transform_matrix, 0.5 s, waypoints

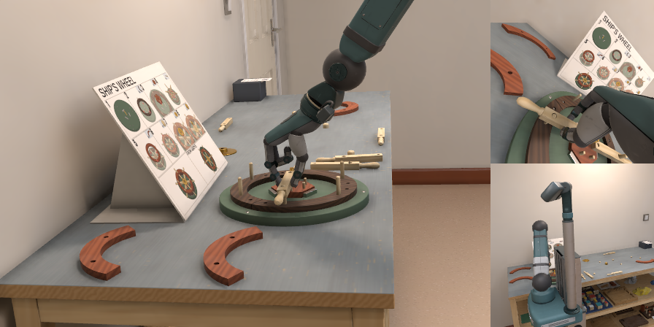R -59 -539 66, -1 -1 -100, -24 -97 2, 6, tips 15 32 124, 15 61 125, 7 45 62. Base. Camera 1131 -351 417, -94 -21 -25, -20 98 -7
matrix: 0.972 -0.236 -0.008 -0.059 -0.237 -0.972 -0.015 -0.539 -0.004 0.016 -1.000 0.066; gripper: 0.006; thumb: 0.015 0.032 0.124; index: 0.015 0.061 0.125; middle: 0.007 0.045 0.062
base: 0.000 0.000 0.000

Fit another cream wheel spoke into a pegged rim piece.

matrix: 0.971 -0.238 -0.009 -0.059 -0.239 -0.971 -0.014 -0.540 -0.006 0.016 -1.000 0.046; gripper: 0.000; thumb: 0.016 0.041 0.121; index: 0.016 0.052 0.123
